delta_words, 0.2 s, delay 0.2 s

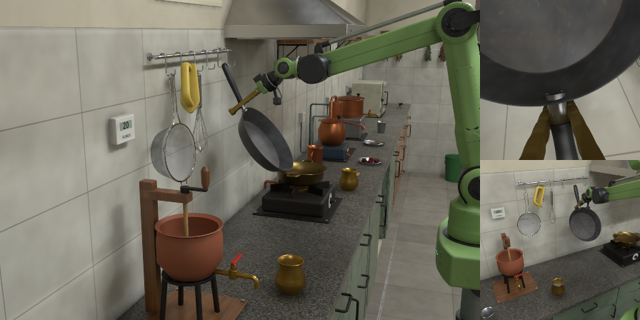R -23 279 1931, -74 62 28, -35 2 -94, 0. Camera 787, 0 24 97, 100 0 0

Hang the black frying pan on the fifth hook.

R left 13 up 6 away 5 tipaway 1 tipleft 4
